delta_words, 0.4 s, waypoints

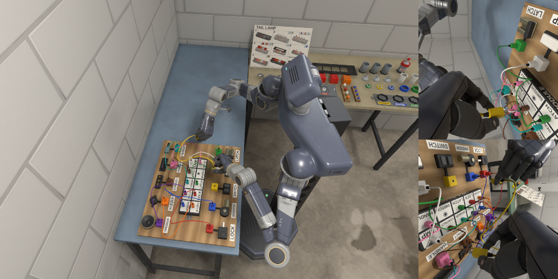R -55 1047 827, -62 78 -3, 21 13 -97, 2, tips 15 35 124, 16 58 125, 7 45 63, -11 43 56, -22 42 51. L 23 1079 666, -72 68 13, -16 1 -99, 2, tips 15 -34 125, 16 -57 126, 6 -45 63, -10 -42 56, -22 -42 51. Base. Camera 1289, 0 79 61, 100 0 0

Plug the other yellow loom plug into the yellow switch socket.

R away 1 close 1t501514496i502486495r500500500l501500500 L right 10 down 80 tipnear 1 cw 1 tipleft 1 close 2t502483495i503516494m500500500r500500500l501500500 B500500500
